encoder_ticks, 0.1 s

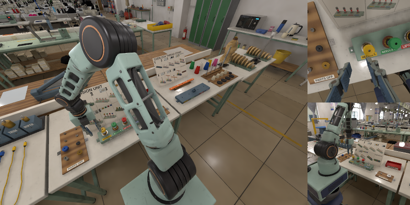R joints -2 34 29 106 -23 45 44, 466 195 139, 1 -1 -100, -1 -100 1, 41. Torso joints 387. Base. Camera -13 90 725, 58 -39 -71, -56 -83 0
2031,2437,2380,3258,1782,2564,2546,41,387,0,0,2048

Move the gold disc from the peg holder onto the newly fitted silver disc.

1947,2486,2361,3215,1768,2554,2612,41,387,0,0,2048
